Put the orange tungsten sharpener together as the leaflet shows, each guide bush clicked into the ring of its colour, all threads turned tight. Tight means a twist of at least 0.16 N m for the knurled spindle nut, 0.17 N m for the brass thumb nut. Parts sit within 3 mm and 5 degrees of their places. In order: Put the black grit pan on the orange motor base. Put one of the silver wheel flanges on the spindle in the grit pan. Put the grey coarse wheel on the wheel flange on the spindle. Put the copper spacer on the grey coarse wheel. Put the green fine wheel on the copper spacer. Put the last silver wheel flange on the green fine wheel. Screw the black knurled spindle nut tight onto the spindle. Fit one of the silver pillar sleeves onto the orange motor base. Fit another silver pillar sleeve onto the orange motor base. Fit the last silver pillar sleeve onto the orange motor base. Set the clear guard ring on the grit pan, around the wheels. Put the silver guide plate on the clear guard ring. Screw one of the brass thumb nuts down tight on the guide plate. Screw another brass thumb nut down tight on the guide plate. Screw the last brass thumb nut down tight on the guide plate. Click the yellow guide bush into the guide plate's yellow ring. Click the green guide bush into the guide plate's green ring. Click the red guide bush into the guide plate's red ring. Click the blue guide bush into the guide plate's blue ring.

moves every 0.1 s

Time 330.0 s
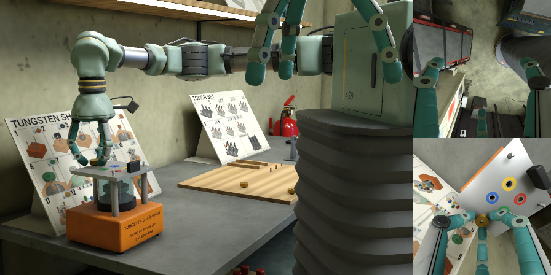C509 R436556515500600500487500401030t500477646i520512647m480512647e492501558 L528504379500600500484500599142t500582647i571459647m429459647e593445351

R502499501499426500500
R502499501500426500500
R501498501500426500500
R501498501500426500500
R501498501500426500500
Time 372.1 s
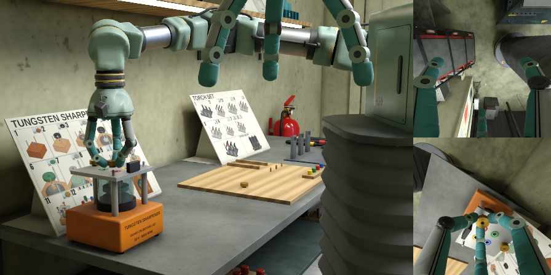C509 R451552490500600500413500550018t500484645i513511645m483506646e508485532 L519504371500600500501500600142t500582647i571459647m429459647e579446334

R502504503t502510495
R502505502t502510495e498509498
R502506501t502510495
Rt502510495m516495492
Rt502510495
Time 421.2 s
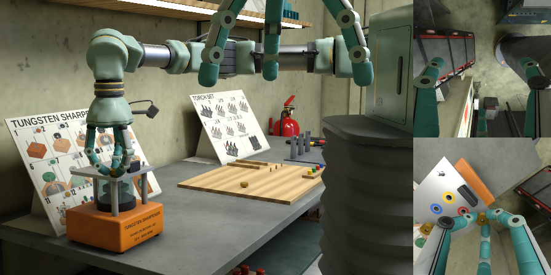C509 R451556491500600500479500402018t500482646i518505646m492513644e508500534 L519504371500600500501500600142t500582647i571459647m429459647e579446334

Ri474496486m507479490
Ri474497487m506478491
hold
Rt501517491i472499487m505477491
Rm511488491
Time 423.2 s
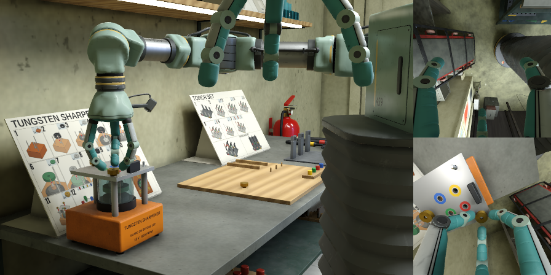C509 R451553491500600500513500401030t500477646i521511647m480511646e508497534 L519504371500600500501500600142t500582647i571459647m429459647e579446334

R501499501500444500500i500501500
R501501502500453500500
R502507501500470500500
R502509501
hold
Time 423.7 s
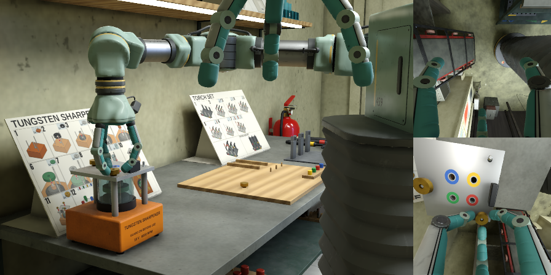C509 R451556491500600500559500419031t500476646i521511646m480511646e508496534 L519504371500600500501500600142t500582647i571459647m429459647e579446334

hold
hold
Rt500507500i496498500m504498500
Rt500509500
Rt500504500i496498500m504498500
Rt500498500i496498500m504498500
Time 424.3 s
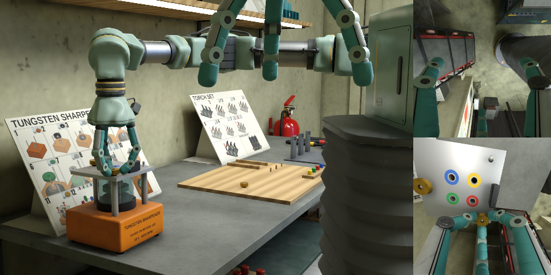C509 R451556491500600500559500419023t500481647i518510646m483510647e508496535 L519504372500600500501500600142t500582647i571459647m429459647e579446334

Ri496498500m504498500
Rt500504499i496498499m503498499
Rt500513495i488493493m512493493
Rt500519492i479489487m520489487
R501499501500507500500t500520490i477487484m523488484
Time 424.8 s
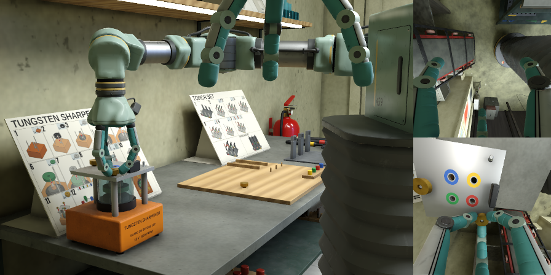C509 R451556491500600500559500419018t500482646i515508646m486508646e508496535 L519504371500600500501500600142t500582647i571459647m429459647e579446334

R501499501500519500500i477488485m522488485e499508496
R501498501500532500500
R501498501500539500500m521488486
R500498500500542500500m520486486
R500498501500542500500i474492485
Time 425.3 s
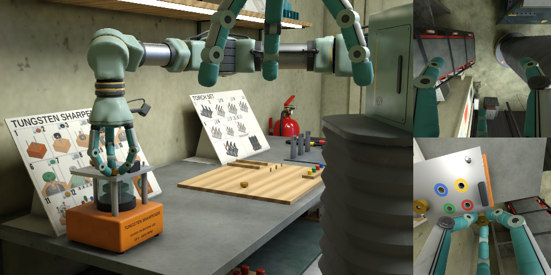C509 R451556491500600500524500403017t500483646i517504646m489511645e508499534 L519504372500600500501500600142t500582647i571459647m429459647e579446333

R499498501499542501500t500517491i473495485m517482486
R499498501499542501500i472497485m515480487
R499498501499535501500i471500486m513478487
R499498501500523500500i470503486m511476488
Rt501517491i469505486m510474488
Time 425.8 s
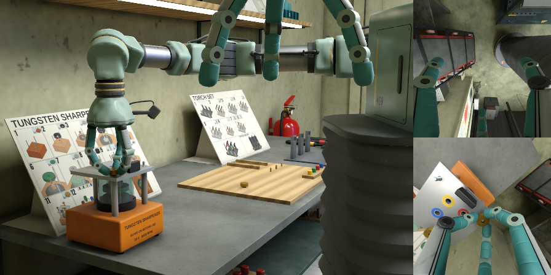C509 R451556492500600500473500404019t500483646i519500645m494515644e508501534 L519504372500600500501500600142t500582647i571459647m429459647e579446333

Rt501518490i468506485m508473487
Rt501519490i469504485m508472487
Rt501520490i473497486m507473488
Rt501516492i482493490m507480491
Rt500506498i494499498m503494498
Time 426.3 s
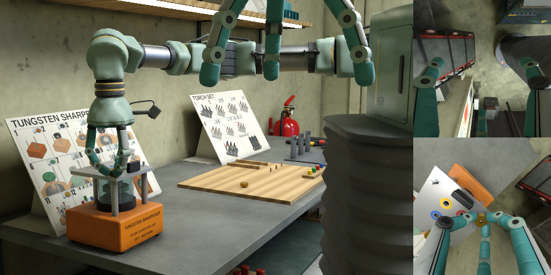C509 R451556491501600500470500405017t500481647i513508645m492513645e507501533 L519504371500600500501500600142t500582647i571459647m429459647e578446334

Rt500499500i502500501m500501500
Rt500498500i502502500m499501500
R499498503t500497500i502503500m497501500
Rt500498499
Ri499502499
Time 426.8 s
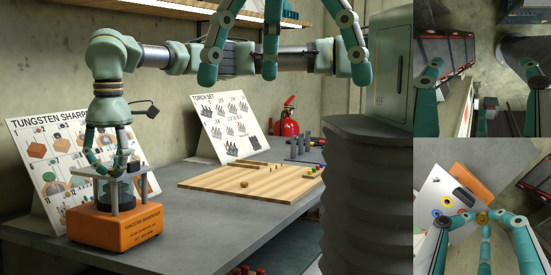C509 R450556491500600500469500405025t500477647i520510647m490515645e507501533 L519504372500600500501500600142t500582647i571459647m429459647e578446334

Rt500500499
R502496501t500501500
R503487502i498499499
R504476505500499500500t500496500i502502499m493502500
R508471511500495500500i503502499m490500501
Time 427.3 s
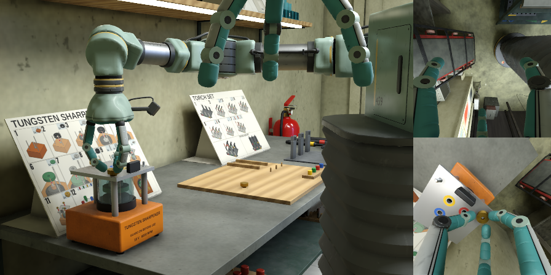C509 R451553492500600500470500405026t500477646i519511645m489515645e508499534 L519504371500600500501500600142t500582647i571459647m429459647e579446333

R513472519500489500500i504502501m490499502
R520481527500483500500m493498502
R524488534500479500500i502501501m496499501
R526496538500477500500m497499500
R527500540500476500500
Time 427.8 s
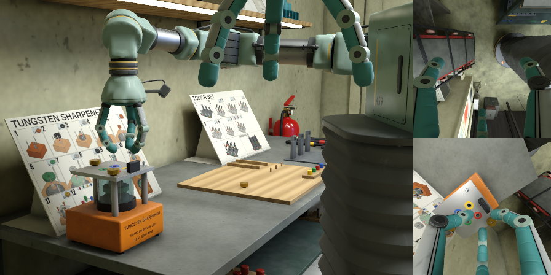C509 R457546502499600500491500400037t500473646i523513646m478514646e512494547 L519504372500600500501500600142t500582647i571459647m429459647e579446333

R527502539500475500500
R528504539500475500500
R528506539500475499500
R528508540500476499500
R527508540500476499500
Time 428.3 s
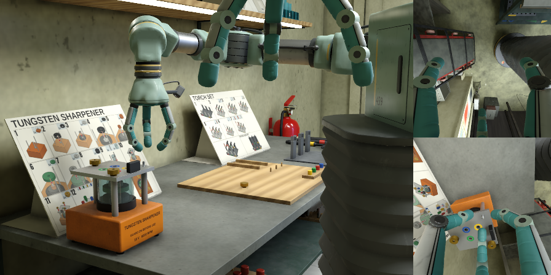C509 R468548518499600500526500403037t500473646i523513646m477513646e521494565 L519504372500600500501500600142t500582647i571459647m429459647e579446333

R527509539500476500500
R527509539500475500500
R527509539500475500500
R528509539500475500500
R528509539500476500500
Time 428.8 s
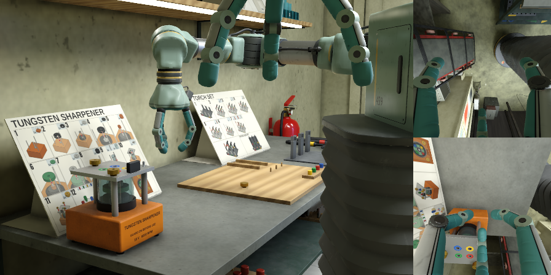C509 R477552532499600500554500416037t500473646i523513646m477513646e533495580 L519504372500600500501500600142t500582647i571459647m429459647e578446333

R528509538500476499500
R527509538500476499500
R527509538500475500500
R527510539500475500500
R527509539500475500500
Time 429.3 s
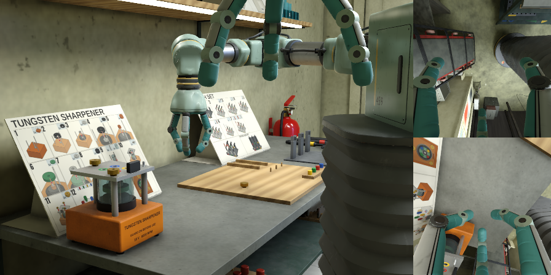C509 R489556549499600500582500443037t500473646i523513646m477513646e547496591 L519504372500600500501500600142t500582647i571459647m429459647e578446334

R527509539500476500500
R527509538500476500500
R527509538500476500500
R527509538501475500500
R527509538501475500500
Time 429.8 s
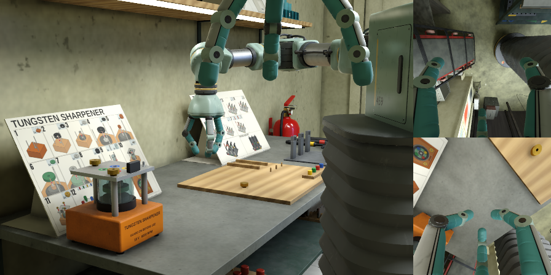C509 R500561565500600499596500473037t500473646i523513646m477513646e562497599 L519504372500600500501500600142t500582647i571459647m429459647e578446334

R527509538501475500500
R527509538500475500500
R527509538500476500500
R527509538500476500500
R527510538500476500500
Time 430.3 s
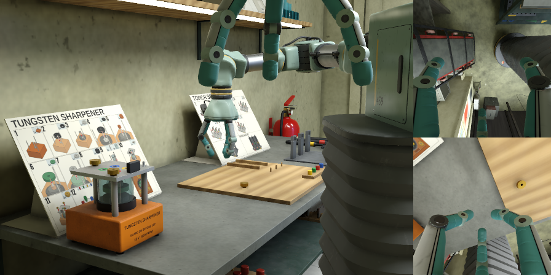C509 R510565580500600500600500508037t500473646i523513646m477513646e577498604 L519504372500600500501500600142t500582647i571459647m429459647e578446334

R527509538500475500500
R528509538500475500500
R527509538500475500500
R527509538501475500500
R527509537501476500500
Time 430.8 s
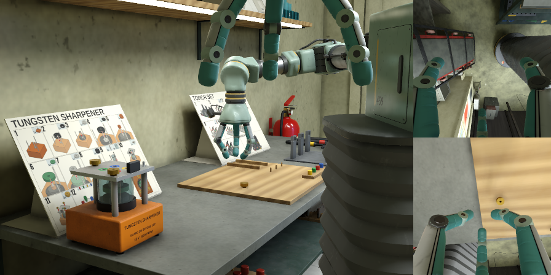C509 R520569594500600499592500538037t500473646i523513646m477513646e590500606 L519504372500600500501500600142t500582647i571459647m429459647e578446334

R525508534501478500500
R521506529500477500500
R514503519500464500500
R507501510500448501500
R503500502500435500500
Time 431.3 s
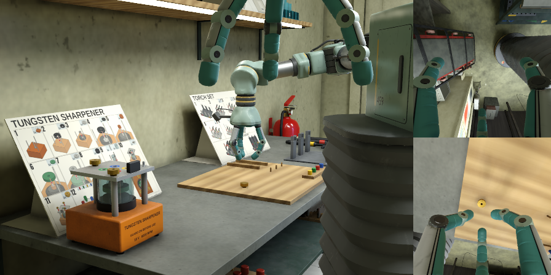C509 R528572607500600499565500576037t500473646i523514646m477513646e598500606 L519504372500600500501500600142t500582647i571459647m429459647e578446334

R501499500501429501500
R501498499501427500500
R501499499500430501500
R501504499500449500500
R501511499500471500500
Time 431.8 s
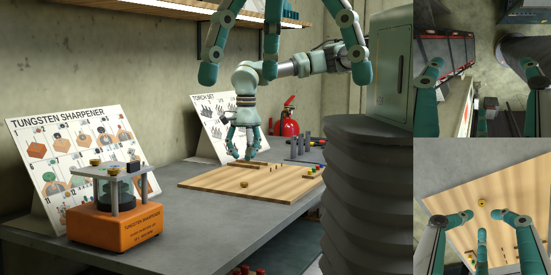C509 R529573607500600500475500597037t500473646i523513646m477513646e598499606 L519504372500600500501500600142t500582647i571459647m429459647e578446334

R501515499
R501515499
R501510499
hold
hold
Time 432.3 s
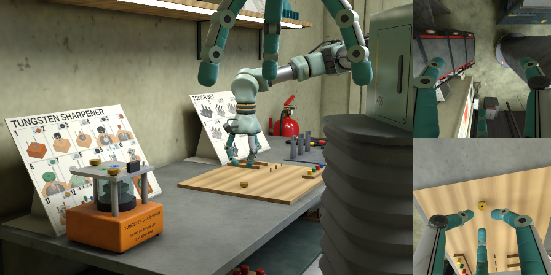C509 R528578607500600500466500594037t500473646i523513646m477513646e597500606 L519504372500600500501500600142t500582647i571459647m429459647e578446334

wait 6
R500499498
hold
hold
hold
R501498499
hold
hold
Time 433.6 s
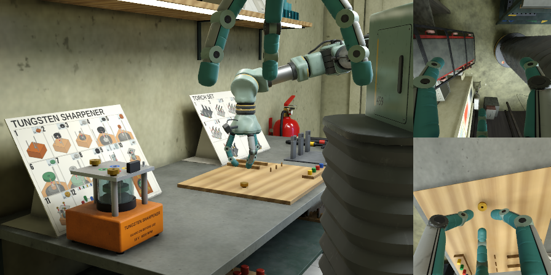C509 R528578606500600500467500594037t500473646i523513646m477513646e596500606 L519504372500600500501500600142t500582647i571459647m429459647e578446334

R501509499
R500520498
R500533497
R499537497
R500532498
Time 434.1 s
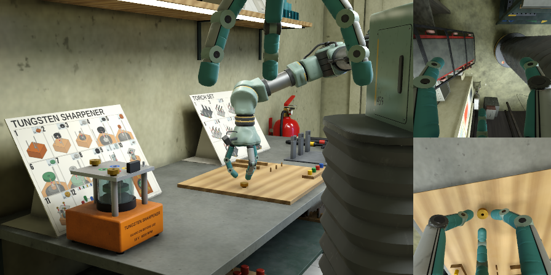C509 R528588606500600500466500594037t500473646i523514646m477513646e593501606 L519504372500600500501500600142t500582647i571459647m429459647e578446334

R500523499
R501512499
hold
hold
R501498500
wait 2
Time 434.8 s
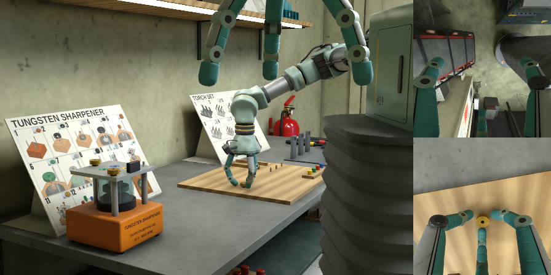C509 R528593606500600500466500594037t500473646i523514646m477513646e591502606 L519504372500600500501500600142t500582647i571459647m429459647e578446334

Rt500507500i493496500m507496500
Rt500511500i490494500m510494500
Rt500511500i490494500m510494500
Rt500502499i496498498m504498498
Rt500505497i491495495m509495495
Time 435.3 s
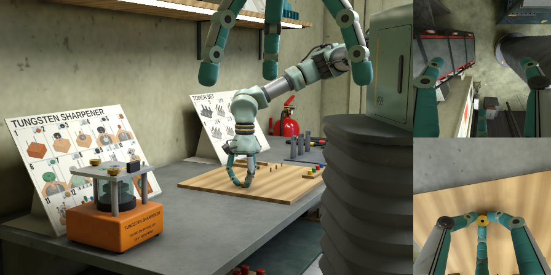C509 R528593606500600500467500594021t500481646i516509647m484509647e591502606 L519504372500600500501500600142t500582647i571459647m429459647e578446334

Rt500510494i485492491m515492491
R501496499t500511495i485492492m515492492
R501491499
R501486499
R501483499
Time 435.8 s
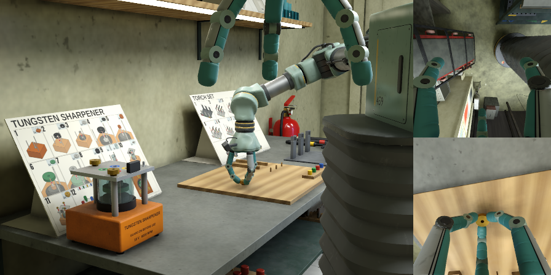C509 R528591606500600500467500594018t500483645i515509646m485508645e592502606 L519504372500600500501500600142t500582647i571459647m429459647e578446334

R501486499i486492492
hold
R501495499
hold
hold
hold
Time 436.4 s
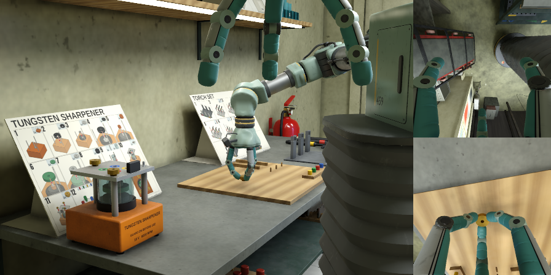C509 R528588606500600500466500594018t500483645i515509646m485508645e593501606 L519504372500600500501500600142t500582647i571459647m429459647e578446334

R497491493500499500500
R491483485500497500500
R481476471500493500500
R472474458500490500500
R466473448500488500500
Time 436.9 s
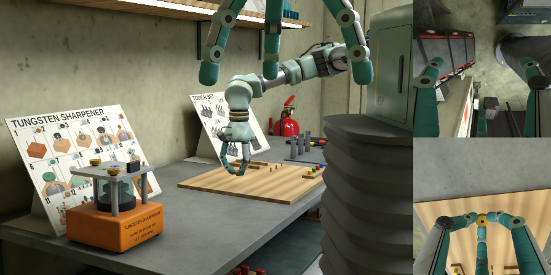C509 R521582597500600500459500591018t500483645i515509646m485508645e590501606 L519504372500600500501500600142t500582647i571459647m429459647e578446334

R463472443500487500500
R463471442500487500500
R463471442500486500500e449498489
R463472442500486500500e447495486
R463472442500486500500
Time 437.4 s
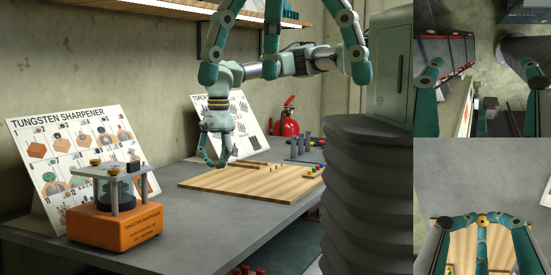C509 R506571574500600500443500582018t500483645i515509646m485508645e572501603 L519504372500600500501500600142t500582647i571459647m429459647e578445334

R462472442500487500500
R462472442500487500500
R462471442500487500500
R463472442500486500500
R463471443500486501500
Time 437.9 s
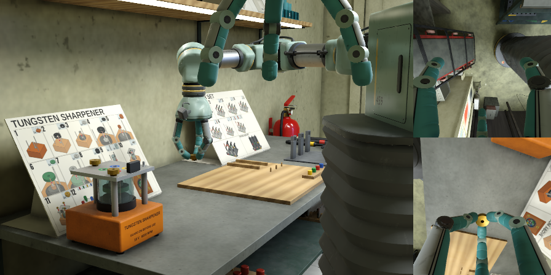C509 R490560550500600500428500570018t500483645i515509646m485508645e549498593 L519504372500600500501500600142t500582647i571459647m429459647e578445334

R463472443500487501500
R463472443500487501500
R463472442500487500500
R463472443500486500500
R463473444500486500500
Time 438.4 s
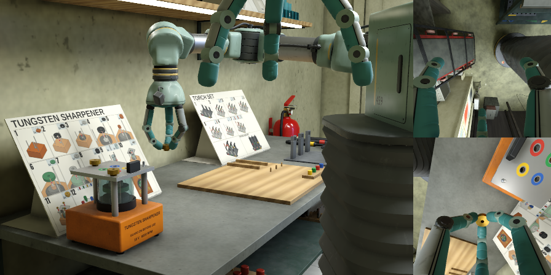C509 R474549527500600500417500555018t500483645i515509646m485508645e529491576 L519504372500600500501500600142t500582647i571459647m429459647e578445333

R467478450500487501500
R473485457499489501500
R482498471
R490508482i486491492m514494493
R496511493
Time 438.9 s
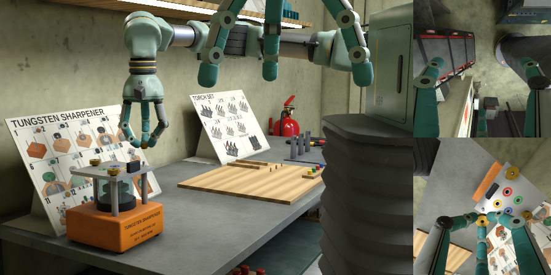C509 R465546512500600500411500545018t500483645i515508646m485508645e518488560 L519504371500600500501500600142t500582647i571459647m429459647e579446333

R499507498
hold
hold
R501499501500499500500
hold
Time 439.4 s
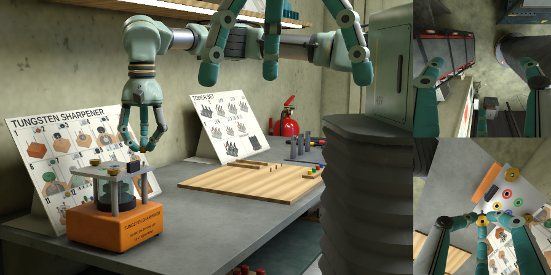C509 R464548512500600499411500545018t500483645i516508646m486509645e518489559 L519504372500600500501500600142t500582647i571459647m429459647e579446333

hold
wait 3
R502499501
R502499502i485492492m513493493
hold
hold
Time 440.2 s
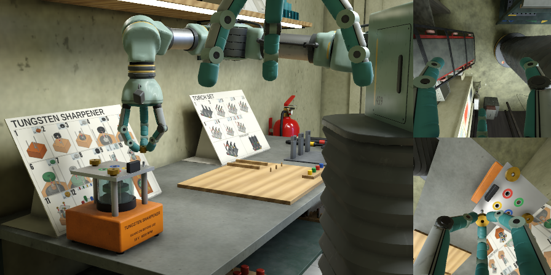C509 R464548512500600500410500544018t500483645i515508646m485508645e518489559 L519504372500600500501500600142t500582647i571459647m429459647e579446333

hold
R502504502
R502509502
R502511502
R501508501
R501504501
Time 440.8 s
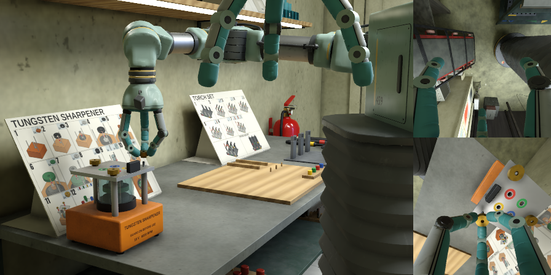C509 R464551513500600500410500544018t500483645i515508646m485508645e518491560 L519504372500600500501500600142t500582647i571459647m429459647e578446333

hold
hold
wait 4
R501500501
R501501500
R501503500
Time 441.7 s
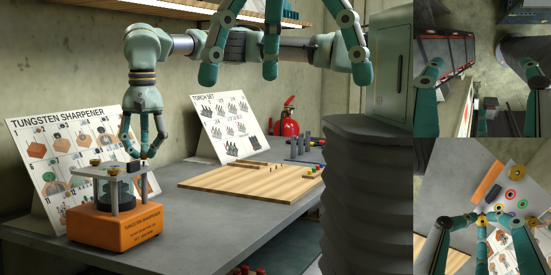C509 R464552513500600500410500544018t500483645i515508646m485508645e518491560 L519504372500600500501500600142t500582647i571459647m429459647e579446333

R501504500
R501504501
R501504501
R502503501
hold
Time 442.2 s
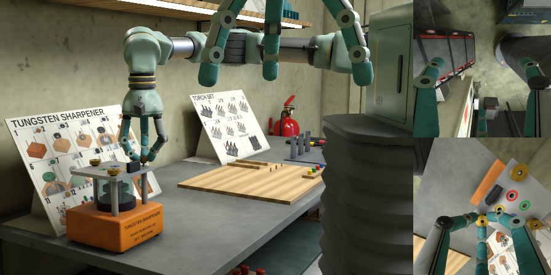C509 R464554513500600500410500544018t500483645i515508646m485508645e518493560 L519504372500600500501500600142t500582647i571459647m429459647e578446333

hold
hold
R501500500
R501501500500504500500
R501501500500523500500
R502501500500546500500
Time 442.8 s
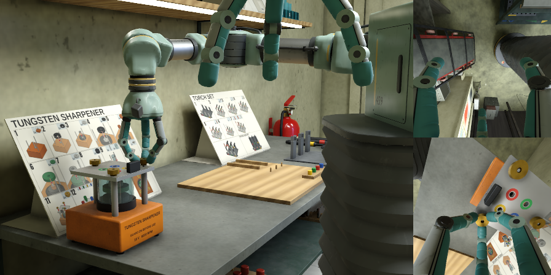C509 R464555513500600500416500554018t500483645i515508646m485508646e518493560 L519504372500600500501500600142t500582647i571459647m429459647e578446333

R502499500500564500500
R502499500500572500500e498515498
R501499500500573500500
R501499500500574500500
R501499500500574500500
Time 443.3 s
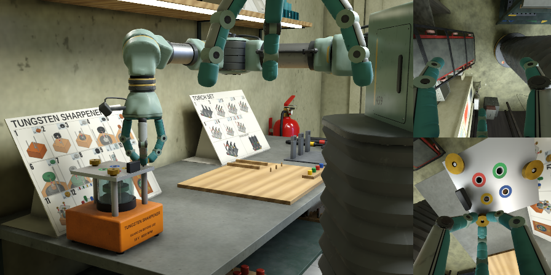C509 R464555513500600500499500600018t500483645i516508646m485509646e517498560 L519504372500600500501500600142t500582647i571459647m429459647e578446333

R501499500500574500500t501510495m512492493
R501499500500574500500
R502499500500574500500e499519496
R502499500500574500500
R502499500500574500500
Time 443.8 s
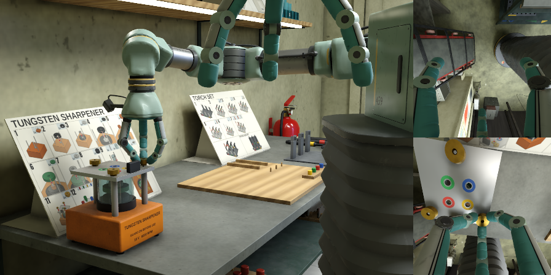C509 R464555513500600500586500552018t500483645i516508646m485508645e517504559 L519504372500600500501500600142t500582647i571459647m429459647e579446333

R502499500500574500500
R502499500500574500500e499509496
R502499500500574500500e499504497
R502499501500574500500e499500498
R502499501500574500500
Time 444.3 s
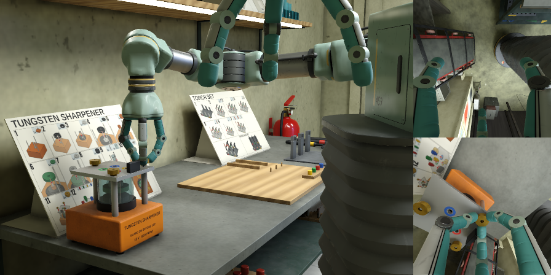C509 R464555513500600500588500453018t500482645i516508646m486508645e517508558 L519504372500600500501500600142t500582647i571459647m429459647e579446333

R502499501500574500500e499500498
R502500501500575500500e499500498
R501500500500575500500t501512494i484496492m508489494
R500500500500575500500t501512495i484500493m506485494e498502496
R500499500500574499500t501511495i485501493m509485493e498501496
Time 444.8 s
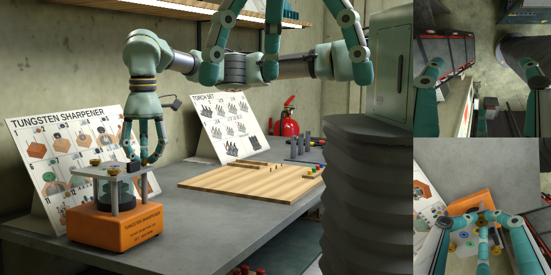C509 R464555513500600500504500400018t500483645i515505645m486511646e517509558 L519504372500600500501500600142t500582647i571459647m429459647e578446333

R500499500500574500500e498499497
R500499501500570500500e498496498
R500499501500551500500
R500499502500529500500
hold
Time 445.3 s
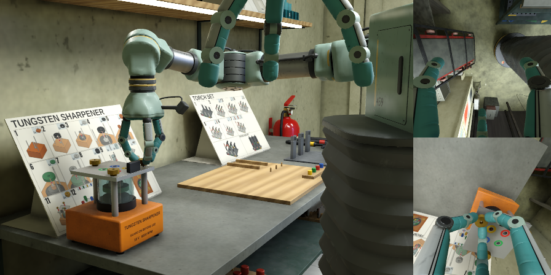C509 R464555512500600500434500425018t500483645i513506645m484510646e517508558 L519504371500600500501500600142t500582647i571459647m429459647e578446334

R500499502t501510495i487499494m511486492
hold
hold
Rt500505498i493500498m507493497
Rt500500501i500499500m501501500
Rt500498500i502500500m500502500
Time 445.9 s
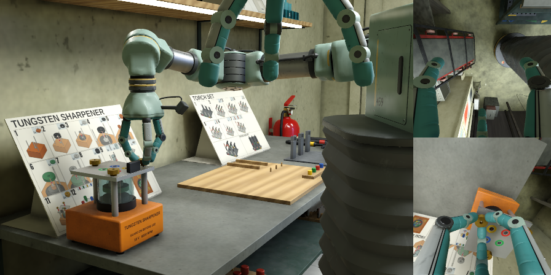C509 R465555512500600500433500426019t500482645i514507645m483510646e517508558 L519504371500600500501500600142t500582647i571459647m429459647e579446334

Rm499501500
Rt500499499
hold
R501496501
R501491501i499501500
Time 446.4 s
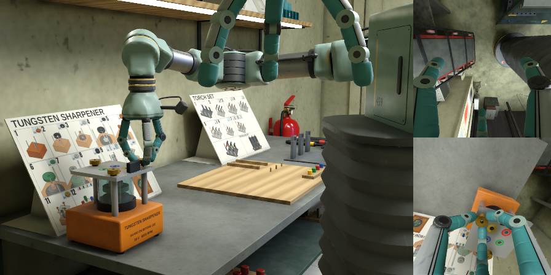C509 R464555513500600500433500425023t500480645i516507645m482511646e517508558 L519504372500600500501500600142t500582647i571459647m429459647e579446334

R501488501500488500500t500499501i502504501
R502490501500466500500t500499502i502505502
R502495500500446500500i503503501
R502498500500433500500i501501501
R501499501500429500500
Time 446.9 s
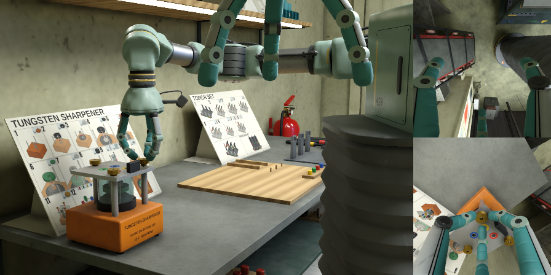C509 R464553513500600500484500401026t500479647i518511647m482511646e517503559 L519504372500600500501500600142t500582647i571459647m429459647e579446334

R501498501500428500500
R501498501500428500500
R501498501500428500500
R501499501500428500500
R502499501500428500500
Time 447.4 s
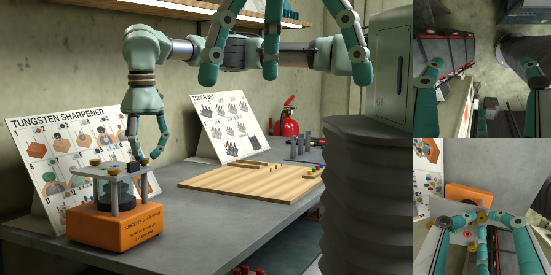C509 R464552513500600500575500434026t500479647i518511647m482511646e517496559 L519504372500600500501500600142t500582647i571459647m429459647e579446334

R502499501500429501500
R502499501500428501500
R501498501500428500500
R501499501500428500500
R501498500500428500500
